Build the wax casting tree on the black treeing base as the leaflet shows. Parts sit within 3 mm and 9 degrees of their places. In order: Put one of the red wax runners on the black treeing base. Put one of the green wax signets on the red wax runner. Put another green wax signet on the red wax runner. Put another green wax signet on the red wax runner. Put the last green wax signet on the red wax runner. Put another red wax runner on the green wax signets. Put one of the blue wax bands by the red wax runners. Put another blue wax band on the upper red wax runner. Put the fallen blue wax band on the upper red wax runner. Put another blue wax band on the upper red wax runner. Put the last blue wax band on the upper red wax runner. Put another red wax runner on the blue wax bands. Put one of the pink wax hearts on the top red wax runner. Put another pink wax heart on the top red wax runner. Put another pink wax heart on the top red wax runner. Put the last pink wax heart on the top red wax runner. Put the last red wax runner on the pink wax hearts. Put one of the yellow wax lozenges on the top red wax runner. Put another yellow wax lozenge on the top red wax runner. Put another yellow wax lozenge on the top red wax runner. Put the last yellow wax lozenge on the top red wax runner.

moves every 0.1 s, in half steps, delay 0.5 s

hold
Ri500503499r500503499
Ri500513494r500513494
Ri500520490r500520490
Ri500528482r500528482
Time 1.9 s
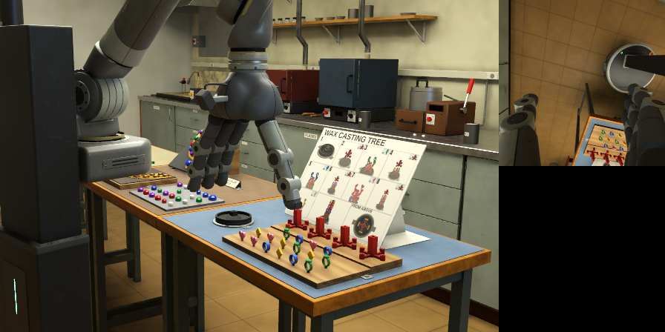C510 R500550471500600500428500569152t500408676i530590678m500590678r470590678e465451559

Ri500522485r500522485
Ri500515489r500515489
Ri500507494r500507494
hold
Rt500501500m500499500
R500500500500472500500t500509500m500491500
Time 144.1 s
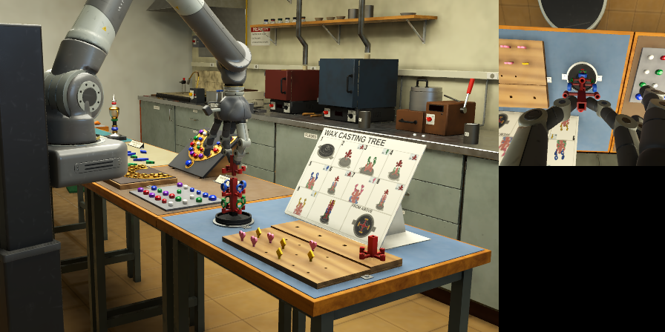C510 R489573672500600501445499583012t500481676i530606670m500516678r470605671e429441624

R500512500
R498508499
hold
hold
hold
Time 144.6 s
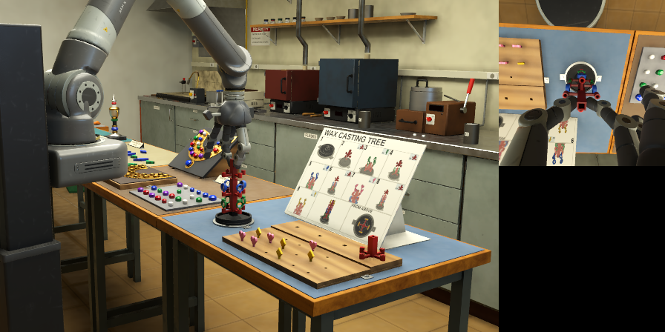C510 R489577672500600502445498583012t500481676i530606670m500516678r470605671e430442626

hold
hold
hold
hold
hold
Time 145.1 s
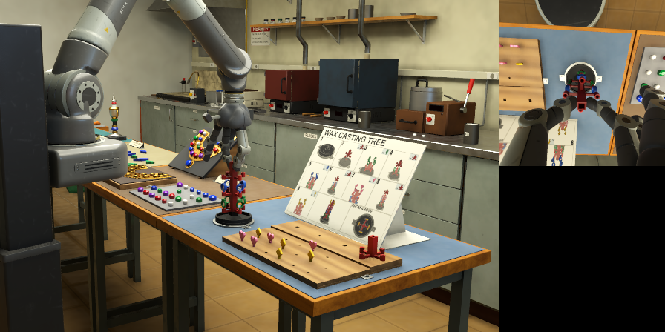C510 R489578672500600502445498583012t500481676i530606670m500516678r470605671e431443626

hold
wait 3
Rt500503499i500499500m500495498
R501498498t500501500i500499500m500499500
Rt500499500i500501500m500501500
R500496500t500497500i500501500m500502500
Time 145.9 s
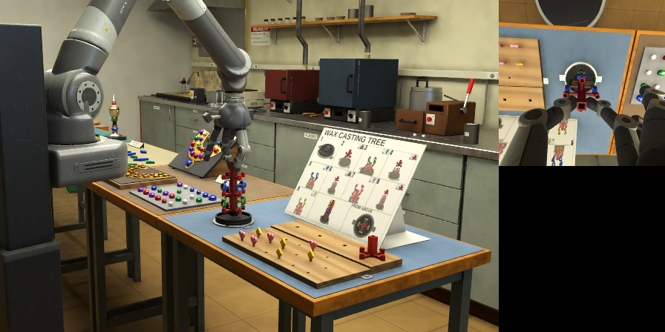C510 R489577672500600502445498583012t500481676i530606670m500516678r470605671e431443626

R500494500t500496500m500503500
R500490500t500494500i500502499m500506500r500502499
R501482498i500510493m500506500r500511493
R501476492i500513490r500515490
R505476465i500513490r500514490
R508480436i500509493r500509492
R511486414i500506496r500505495e488478459
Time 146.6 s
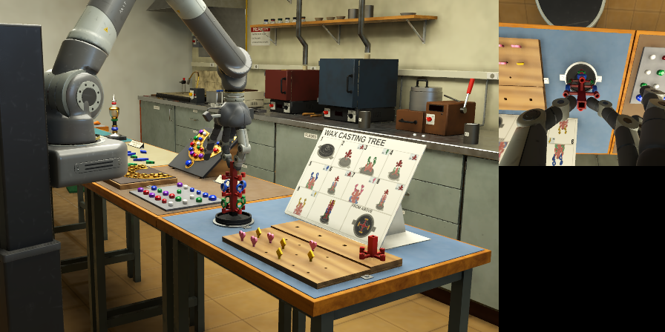C510 R489576672500600502445498583020t500477676i530607670m500520678r470605671e430442625

R514494400r500504496
R515502398i500501499r500503497
R515506398498500499500r500503497
R514516400i500502498
R512530404r500503497
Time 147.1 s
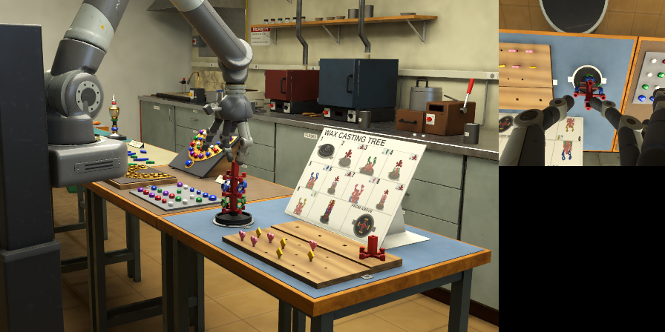C510 R491570657500600502445498583027t500474676i530624657m500524678r470619662e428437617

R512550415r500503497
R512566425
R508582443498500499500
R505590461
R503586477498500499500r500506495
